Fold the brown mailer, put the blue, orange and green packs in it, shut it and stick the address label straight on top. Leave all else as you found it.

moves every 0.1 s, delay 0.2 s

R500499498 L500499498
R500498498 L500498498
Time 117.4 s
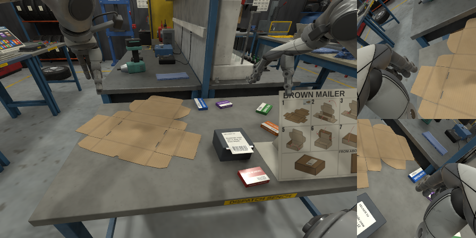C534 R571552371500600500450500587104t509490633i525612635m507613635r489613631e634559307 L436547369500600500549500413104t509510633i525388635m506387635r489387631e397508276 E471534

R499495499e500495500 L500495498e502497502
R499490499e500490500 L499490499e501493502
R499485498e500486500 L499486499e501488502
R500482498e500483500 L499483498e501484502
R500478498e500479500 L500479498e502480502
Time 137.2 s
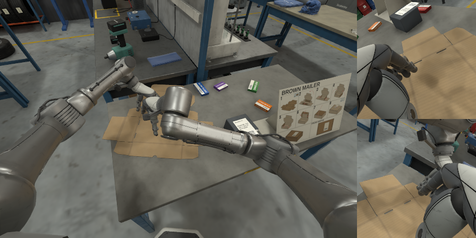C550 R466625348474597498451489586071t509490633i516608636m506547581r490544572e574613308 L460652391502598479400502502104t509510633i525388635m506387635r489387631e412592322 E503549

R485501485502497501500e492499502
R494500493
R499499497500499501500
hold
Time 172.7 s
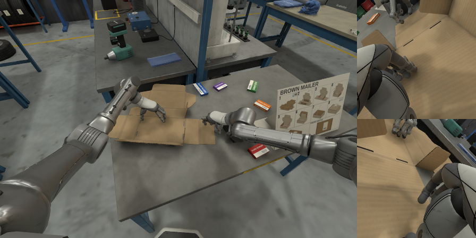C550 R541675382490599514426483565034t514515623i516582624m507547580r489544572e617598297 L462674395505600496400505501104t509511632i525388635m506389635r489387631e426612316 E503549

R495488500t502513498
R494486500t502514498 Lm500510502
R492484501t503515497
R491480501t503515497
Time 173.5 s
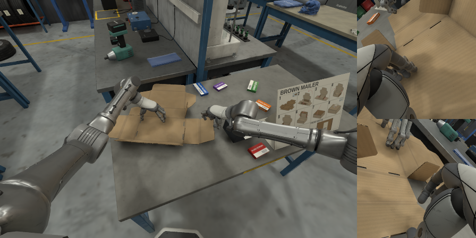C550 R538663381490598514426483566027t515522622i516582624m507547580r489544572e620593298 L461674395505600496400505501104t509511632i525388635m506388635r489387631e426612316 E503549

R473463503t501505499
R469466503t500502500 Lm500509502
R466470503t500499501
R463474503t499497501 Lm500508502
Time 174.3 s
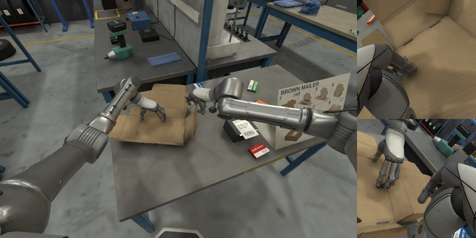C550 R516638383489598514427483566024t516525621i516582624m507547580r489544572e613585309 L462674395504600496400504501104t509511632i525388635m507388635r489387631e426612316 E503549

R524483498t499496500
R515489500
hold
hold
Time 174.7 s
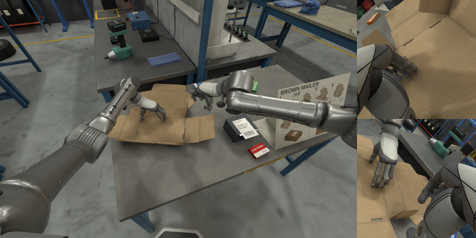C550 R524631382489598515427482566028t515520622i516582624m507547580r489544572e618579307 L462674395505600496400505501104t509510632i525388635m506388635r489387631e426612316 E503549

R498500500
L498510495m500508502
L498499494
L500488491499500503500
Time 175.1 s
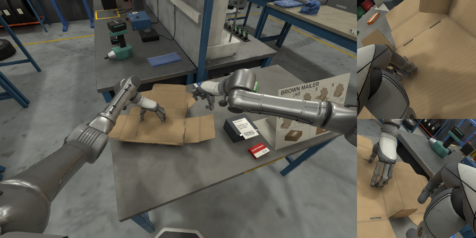C550 R525631382489598514427483566029t515519622i516582624m507547580r489544572e619578307 L462673395505600496400505501104t509510632i525388635m506388636r489387631e426612316 E503549

L508486476500498503500m501506501
R500498497 L517488460502497502500t500502500m500497499
L523496448502496501500t499503500m500493498
L524499447502496501500t499504500m500493498
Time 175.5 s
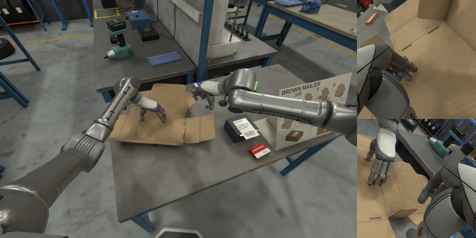C550 R525631381489598514427483566029t515519622i516582624m507547580r489544572e619577305 L464670387502600496400502499099t509506633i525388635m507395637r489387631e423617309 E503549

L519502452502497501500
L512504459501498501500
L505504467
L501503472
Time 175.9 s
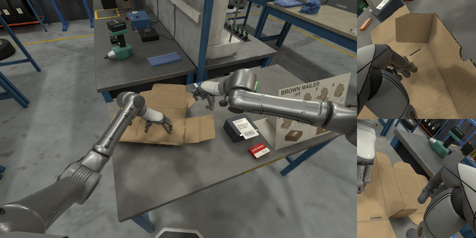C550 R525631382489598514427483566029t515519622i516582624m507547580r489544572e619577306 L472670368500600501400500494104t509510633i525388635m507388635r489387631e420632291 E503549

L499501476
L498500477
L497500478
L498500477e499507483
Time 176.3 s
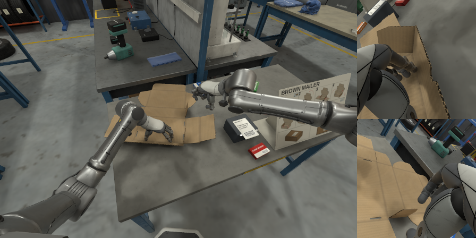C550 R525631382489598514427483566029t515519622i516582624m507547580r489544572e619577306 L473671358500600500400500494104t509510633i525388635m507387635r489387631e418637281 E503549

L498500478
L498498479
L498487489
L498474500
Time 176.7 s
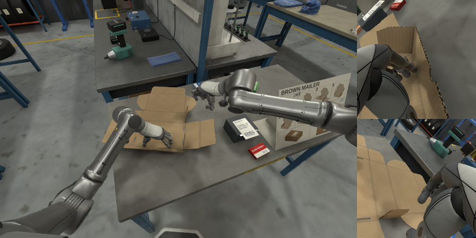C550 R525631382489598514427483566029t515519622i516582624m507547580r489544572e619578306 L472671349500600500400500494104t509510633i525387635m507387635r489387631e416640273 E503549

L496467507
L492467509
L482467511e492489519
L472468513e485486519
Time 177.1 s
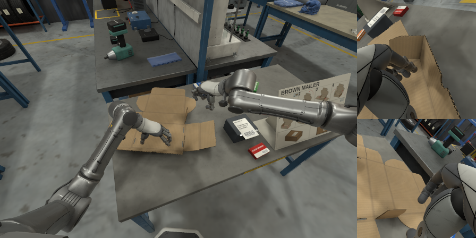C550 R525631382489598514427483566029t515519622i516582624m507547580r489544572e619578306 L471661349500600500400500494104t509510633i525388635m507387635r489387631e414639274 E503549

L464469514e469478520
L463471514e466475519
L476480509
L491492503
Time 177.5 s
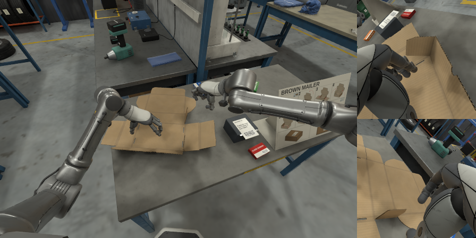C550 R525631382489598514427483566029t515519622i516582624m507547580r489544572e619577306 L459648354500600500400500494104t509510633i525388635m507387635r489387631e407633281 E503549

hold
hold
hold
hold
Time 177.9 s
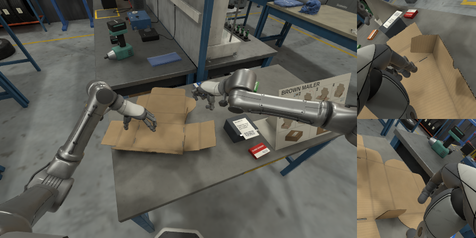C550 R525631382489598514427483566029t515519622i516582624m507547580r489544572e619577305 L455645356500600500400500494104t509510633i525388635m507387635r489387631e402629284 E503549

hold
L500500499
hold
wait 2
Rt500499501i500503500
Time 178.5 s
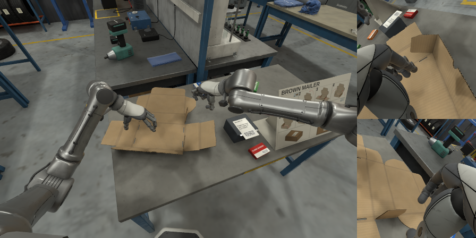C550 R525631382489598514427483566029t515519622i516582624m507547580r489544572e619577305 L455645356500600500400500494104t509510633i525388635m507387635r489387631e402629284 E503549

Rt497488508i500518502m499505513r500500506
Rt494471509i503536499m498529535r498510528
Rt493455501i507551490m499572538r496549548
Rt494453485i507542487m501588518r498590533
Ri506526488r500583512
Rt499484488r503550492
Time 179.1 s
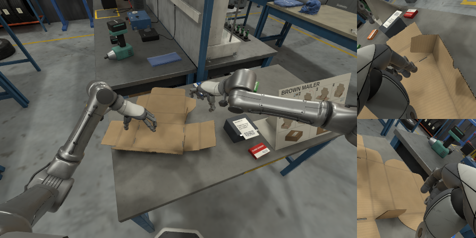C550 R525631382489598514427483566086t509493632i519617623m505574615r487553601e619577305 L455645356500600500400500494104t509510633i525388635m507387635r489387631e402629284 E503549

Rm500509495r502516493
Rr501510494
Rm500502499
Li498500500m499513500r500505501
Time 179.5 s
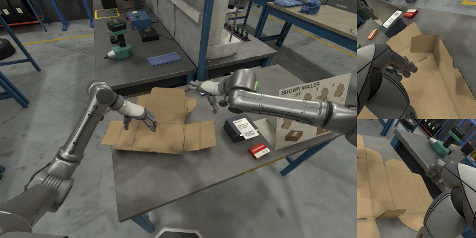C550 R525631382489598514427483566104t508481626i525642612m506641613r488636613e619577305 L455645356500600500400500494104t509510633i525388635m507387635r489387631e402629284 E503549

Li495500500m498541489r499529498
Li493500499m499560464r499563474
Li494500499m501550448r501563447
Lm502525457r504536446
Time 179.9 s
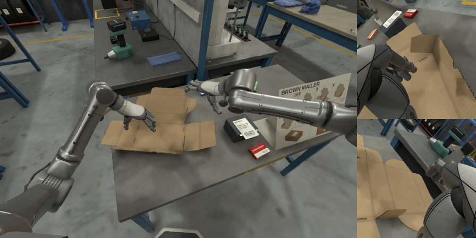C550 R525631382489598514427483566104t506461615i525643612m506642613r488643609e619577305 L455645356500600500400500494099t509510633i523388635m505403634r488395632e402629284 E503549

Lr503510468
Li499500500
Lr500500495
Lm500500499
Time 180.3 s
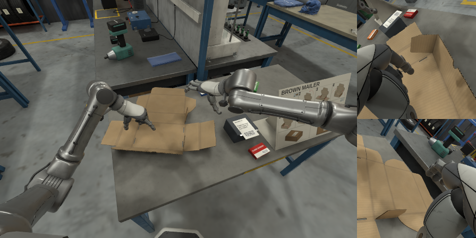C550 R525631382489598514427483566104t506461615i525643612m506642613r488643609e619577305 L455645356500600500400500494074t509511633i517388634m507453582r489456577e402629284 E503549

hold
R495500498500498500500i500498502m500498502r500497502 L498499498500498499500t501495501i500507502r500500499
R477505494498492498500t500504503i500494506m500494506r500494506 L490499493501492498500t501491501i500511502
R458509490497487497500t501508505i500491508m500491508r500491509 L481500487502486497500t502489501i500513501
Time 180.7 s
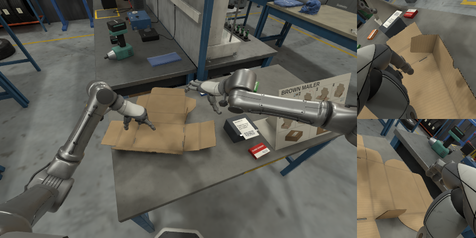C550 R525631382489598514427483566104t506461615i525643612m506642613r488643609e619577305 L455645356500600500400500494074t509510633i516388634m507453580r489456572e402629284 E503549

R447511488497484496500t501509509i500489510m500489510r500489510e462491530 L476501483502483496500t502489500i500512500
R446511487497483496500t501512509i500489509m500489509r500489509 L476500483501483496500t502489499i500510497
R447511487497482496500t501512507i500489509m500489509r500488508 L477500484501482496500t502489495i500510493
R449513487496483496500t501512505i500489508m500489508r500489508 L477501484501482496500t503490492i500510490
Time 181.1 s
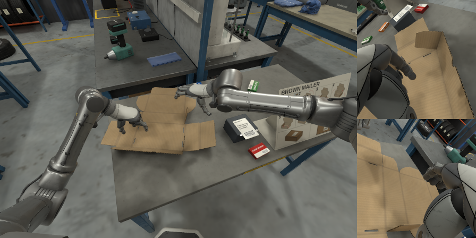C550 R508635378492599508415489551104t506469622i525632621m506632622r488632619e606574316 L448645351504600502403505475052t511497634i516404635m507453580r489456572e398634270 E503549

R454515489497485496500t501508503i500488508m500489507r500489507 L478501483502482496500t503490490i500509491
R461519491498487497500i500488507m500489506r500490506 L478501484502483496500t501496495i500504495e503511465
R474528493498491498500i500494503m500494503r500495503 L480503485502484497500t501497496i500502498e506511468
R486535495499495500500t500502501i500495502m500496502r500496502 L483507487501486497500i500501499e507509471
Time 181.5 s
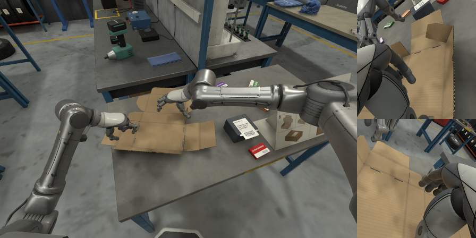C550 R489642373497600502405496531104t508482630i525619632m506619632r488619628e588573324 L439646345509599506413511451032t514483625i516417625m507453580r489456572e398639255 E503549

R496541497t501506504 L488513489501490498500t501498498e508507475
R500543498t500504503 L492519492500493499500t499499502i500502499
R501545499t501506503 L497526496500496500500t500493501i501508498m500500498r500500498
R501543499t500507501i500497501m500498500 L499527498t500500501i500501500m499500500r500501500
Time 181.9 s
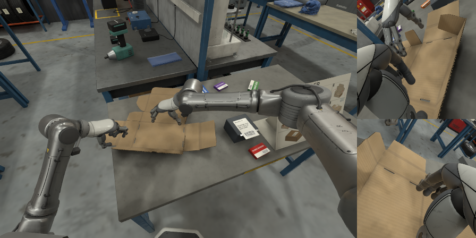C550 R483654372497600500403497524104t508484630i525613634m506613635r488614631e582579325 L433648341512599510423515438030t514482622i516418623m507453580r489456572e400641246 E503549

R500532499t500503501i501500500m500499500 L501517499t500495498i500504499m500500499r500500499
R501521499i500501500 L501506499t500502498i499495501m500500501r500500501
R501515499m500501500
R502514499
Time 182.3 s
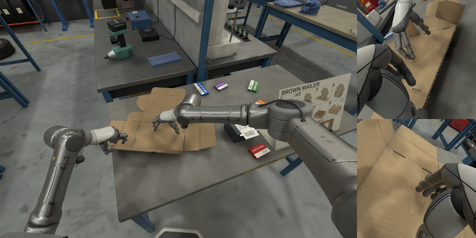C550 R483671372497600500403497524103t509492633i525611635m506612635r488613631e577590322 L432658340512599510425515435025t515479623i517422623m506453579r489457571e403643240 E503549

R502512498500500499500
Rm500502501
hold
Rm500503502
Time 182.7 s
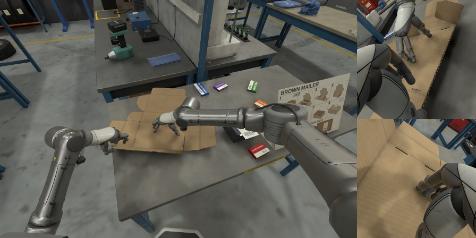C550 R482674373497600502403497524104t509489633i525613635m506611634r488613631e575592323 L432658341512599510425516435028t515480622i516418623m507453580r489456571e403643241 E503549

hold
Rt500503501m500504502
L501499501
Rm499505501
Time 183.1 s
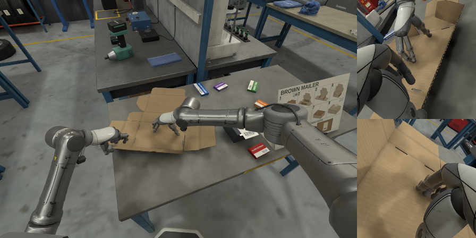C550 R482674373497600502403496525104t509488633i525613635m507611635r488613631e576592322 L432658341512599510425516435028t515480622i516418623m507453580r489456571e403643242 E503549

Rt500503501m499505501
hold
Rt500503501m499506501
Rt500504501
L500508502
Rm499506501 L501520503
Rm498506500 L501523510
